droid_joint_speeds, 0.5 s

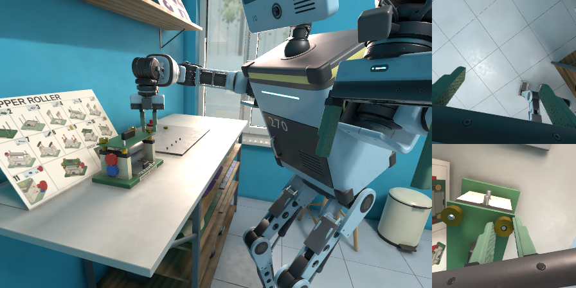R joints 124 52 -88 103 -86 95 155, 510 -278 149, 0 0 -100, -97 24 0, 27. L joints 142 85 -79 132 103 -110 48, 350 395 268, 19 8 -98, 1 -100 -8, 110. Torso joints 378. Base. Camera 633 557 370, -40 -86 -32, -91 41 4

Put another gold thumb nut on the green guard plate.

[-0.01, 0.00, 0.01, 0.00, 0.00, 0.00, 0.27, 0.62, 0.00, 0.00, 0.00, 0.00, 0.00, 0.00, 0.00, 0.00, 0.000, 0.000, 0.000, 0.000]
